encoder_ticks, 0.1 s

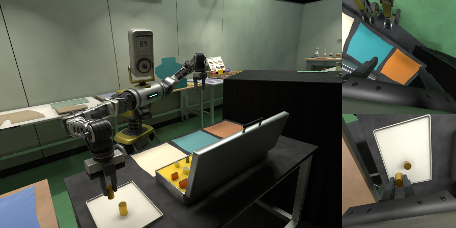R joints 75 84 -64 70 84 -100 7, 371 -607 129, 0 -1 -100, 37 93 -1, 21. L joints 154 67 -119 121 125 -104 52, 299 280 282, 0 0 -100, 0 100 0, 110. Torso joints 358. Base. Camera 855 -955 557, -52 80 -31, 85 53 -6
2906,3000,1321,2848,3006,908,2132,21,3797,2807,691,3423,3475,860,2644,110,358,0,0,2048

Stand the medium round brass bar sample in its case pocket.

2970,2983,1265,2912,3020,891,2215,15,3806,2806,679,3424,3477,864,2642,110,359,0,0,2048
